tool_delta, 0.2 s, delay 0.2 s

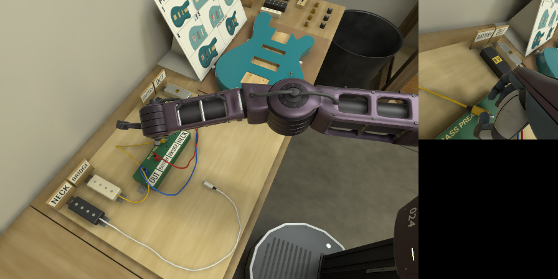R -134 599 363, -17 98 -13, 12 16 98, 12, tips 14 22 90, 14 56 91, 5 37 62, -8 34 55, -18 33 50. Base. Camera 656, 1 86 51, 100 -1 0

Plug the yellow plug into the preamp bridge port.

R500500508498502498500t500500500i500500500m500501500r500500500l501500499 B500500500
